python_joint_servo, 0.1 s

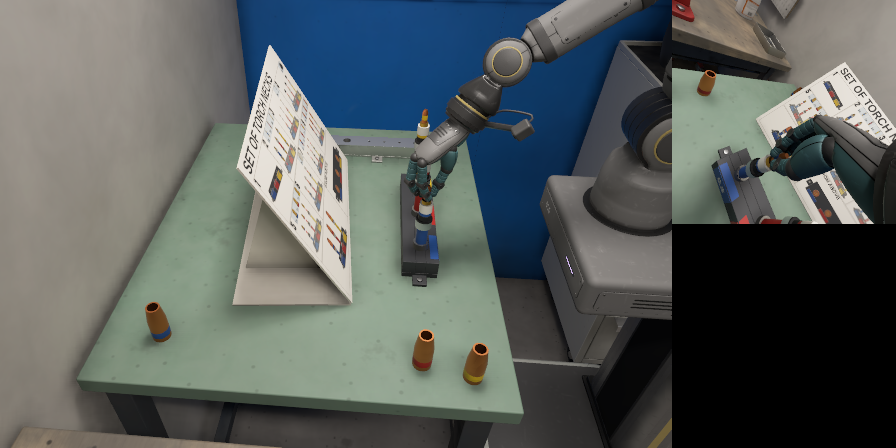R joints 2 -7 9 133 33 22 -45, 419 89 150, -1 0 -100, 91 42 -1, 1, tips 12 33 104, 21 45 105, 6 49 105. Torso joints 568. Base. Camera 506 747 627, 7 -76 -64, -100 -9 0
arm.servo_j([0.039, -0.130, 0.155, 2.325, 0.570, 0.386, -0.783])
arm.gripper.move(0.001)
arm.move_thumb(0.012, 0.033, 0.104)
arm.move_index(0.021, 0.045, 0.105)
arm.move_middle(0.006, 0.049, 0.105)
torso.move(0.568)
base.move(0.000, 0.000, 0.000)

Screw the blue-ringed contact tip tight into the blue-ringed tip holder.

arm.servo_j([0.432, -0.199, 0.658, 2.353, 0.052, 0.309, 0.136])
arm.gripper.move(0.000)
arm.move_thumb(0.014, 0.042, 0.101)
arm.move_index(0.020, 0.042, 0.104)
arm.move_middle(0.005, 0.043, 0.103)
